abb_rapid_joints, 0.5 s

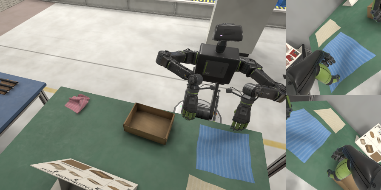R joints 118 31 -102 85 90 -74 49, 568 -120 131, -10 -2 -99, 99 10 -10, 41, tips 15 19 124, 21 75 125, 4 75 125, -12 76 122, -27 78 109. L joints 96 30 -69 87 70 -94 46, 562 124 127, -11 2 -99, -99 11 11, 42, tips 15 -18 125, 21 -75 126, 4 -76 126, -13 -76 122, -28 -77 109. Torso joints 239. Base. Camera 1279 -188 1014, -65 -21 -73, -30 95 -2
T_ROB_R: MoveAbsJ [117.8,30.7,-102.1,85.1,90.0,-73.7,49.1], vmax, fine, tool0;
T_ROB_R: g_MoveTo 41.2;
T_ROB_R: Set_thumb [14.9,18.7,123.9];
T_ROB_R: Set_index [20.6,74.7,124.9];
T_ROB_R: Set_middle [4.2,75.1,125.2];
T_ROB_R: Set_ring [-12.3,76.1,121.9];
T_ROB_R: Set_little [-27.2,78.0,109.1];
T_ROB_L: MoveAbsJ [95.8,30.2,-68.9,86.7,70.0,-93.8,45.9], vmax, fine, tool0;
T_ROB_L: g_MoveTo 42.1;
T_ROB_L: Set_thumb [14.7,-18.3,124.8];
T_ROB_L: Set_index [20.7,-75.2,125.8];
T_ROB_L: Set_middle [3.9,-75.7,125.5];
T_ROB_L: Set_ring [-12.7,-75.6,121.5];
T_ROB_L: Set_little [-27.5,-77.4,109.5];
Set_torso [238.6];
Set_base [0.0,0.0,0.0];

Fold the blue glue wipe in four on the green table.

T_ROB_R: MoveAbsJ [117.8,30.8,-102.1,85.1,90.0,-73.6,49.0], vmax, fine, tool0;
T_ROB_R: Set_thumb [14.9,18.6,123.9];
T_ROB_R: Set_index [20.5,74.5,124.8];
T_ROB_R: Set_middle [4.3,75.1,125.2];
T_ROB_R: Set_ring [-12.2,76.1,121.9];
T_ROB_R: Set_little [-27.2,78.1,109.1];
T_ROB_L: MoveAbsJ [95.8,30.1,-68.9,86.6,69.9,-93.9,45.9], vmax, fine, tool0;
T_ROB_L: g_MoveTo 42.3;
T_ROB_L: Set_thumb [14.8,-18.1,124.8];
T_ROB_L: Set_index [20.7,-74.9,125.8];
T_ROB_L: Set_middle [4.0,-75.8,125.5];
T_ROB_L: Set_ring [-12.6,-75.7,121.5];
T_ROB_L: Set_little [-27.5,-77.6,109.4];
Set_base [-14.0,78.9,0.3];
